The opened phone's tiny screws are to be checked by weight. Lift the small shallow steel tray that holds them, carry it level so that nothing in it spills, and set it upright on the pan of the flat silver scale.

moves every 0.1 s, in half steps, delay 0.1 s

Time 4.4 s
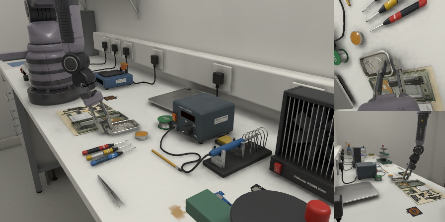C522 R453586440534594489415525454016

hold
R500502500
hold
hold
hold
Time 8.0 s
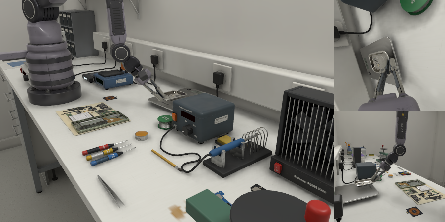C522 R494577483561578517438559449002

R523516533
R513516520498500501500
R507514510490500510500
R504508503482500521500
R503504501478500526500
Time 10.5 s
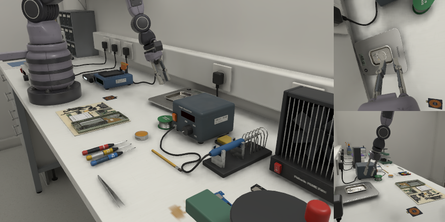C522 R495563492536593496426526437018

R497480499
hold
hold
hold
hold
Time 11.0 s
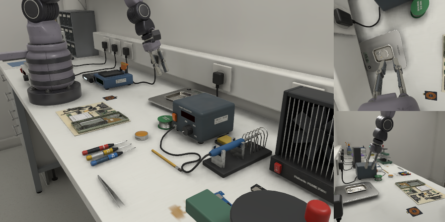C522 R494557492536593496426526437018

hold
hold
hold
hold
hold
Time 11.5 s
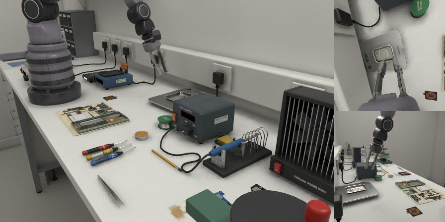C522 R494557492536593496426526437018

hold
hold
hold
hold
hold
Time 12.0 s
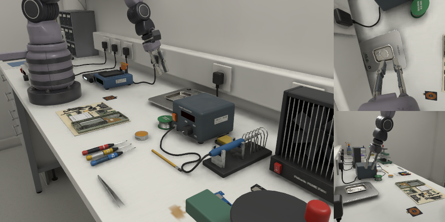C522 R494557492536593496426526437018

done
